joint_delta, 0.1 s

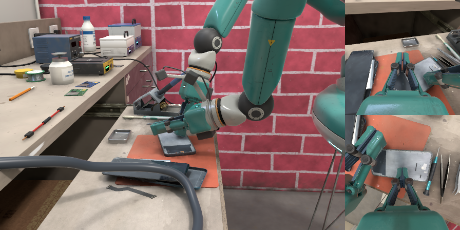R joints -16 55 95 152 -16 19, 575 10 27, 28 28 -92, 36 -92 -17, 0. L joints -4 59 118 -3 -64 158, 624 73 57, 91 -24 -34, -25 -97 -1, 2. Torso joints 485. Camera 527 762 330, 9 -94 -33, -100 -9 -1

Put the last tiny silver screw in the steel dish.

R501504498500501499501 L497504394463645512501
